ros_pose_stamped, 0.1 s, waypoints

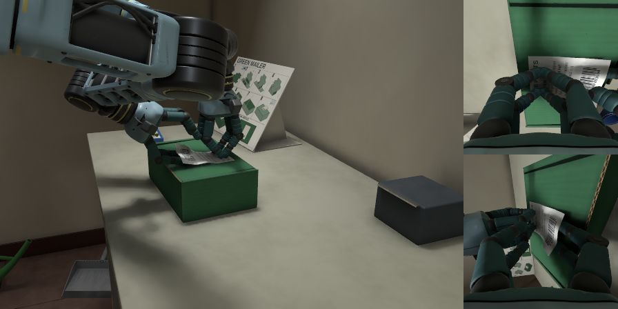R 471 4 122, 79 -16 -59, -57 12 -81, 45, tips 19 -28 131, 19 33 130, -19 28 131, -19 -28 131. L 547 -13 99, 0 0 -100, -98 20 0, 0, tips 19 4 130, 19 -5 129, -19 -5 129, -19 4 130. Base. Camera 55 -721 391, 56 76 -33, 80 -59 1
right_pose: {position: {x: 0.4709, y: 0.0035, z: 0.1224}, orientation: {x: -0.564, y: 0.689, z: -0.352, w: 0.288}}
right_gripper: {position: 0.0449}
right_thumb: {thumb_x: 0.0186, thumb_y: -0.0281, thumb_z: 0.1315}
right_index: {index_x: 0.0186, index_y: 0.0330, index_z: 0.1299}
right_middle: {middle_x: -0.0186, middle_y: 0.0284, middle_z: 0.1311}
right_ring: {ring_x: -0.0186, ring_y: -0.0284, ring_z: 0.1313}
left_pose: {position: {x: 0.5468, y: -0.0126, z: 0.0987}, orientation: {x: 0.632, y: -0.775, z: 0.001, w: 0.000}}
left_gripper: {position: 0.0000}
left_thumb: {thumb_x: 0.0186, thumb_y: 0.0039, thumb_z: 0.1297}
left_index: {index_x: 0.0186, index_y: -0.0051, index_z: 0.1295}
left_middle: {middle_x: -0.0186, middle_y: -0.0054, middle_z: 0.1293}
left_ring: {ring_x: -0.0186, ring_y: 0.0038, ring_z: 0.1297}
base: {forward: 0.0000, left: 0.0000, turn_left: 0.000}

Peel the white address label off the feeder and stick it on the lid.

right_pose: {position: {x: 0.4648, y: 0.0047, z: 0.1227}, orientation: {x: -0.565, y: 0.690, z: -0.350, w: 0.285}}
right_gripper: {position: 0.0520}
right_thumb: {thumb_x: 0.0186, thumb_y: -0.0294, thumb_z: 0.1314}
right_index: {index_x: 0.0186, index_y: 0.0396, index_z: 0.1282}
right_middle: {middle_x: -0.0186, middle_y: 0.0294, middle_z: 0.1317}
right_ring: {ring_x: -0.0186, ring_y: -0.0297, ring_z: 0.1314}
left_pose: {position: {x: 0.5471, y: -0.0117, z: 0.0912}, orientation: {x: 0.635, y: -0.773, z: 0.000, w: 0.000}}
left_gripper: {position: 0.0010}
left_thumb: {thumb_x: 0.0186, thumb_y: -0.0220, thumb_z: 0.1126}
left_index: {index_x: 0.0186, index_y: 0.0324, index_z: 0.1004}
left_middle: {middle_x: -0.0186, middle_y: 0.0301, middle_z: 0.1014}
left_ring: {ring_x: -0.0186, ring_y: -0.0331, ring_z: 0.0997}
base: {forward: 0.0000, left: -0.0002, turn_left: 0.000}
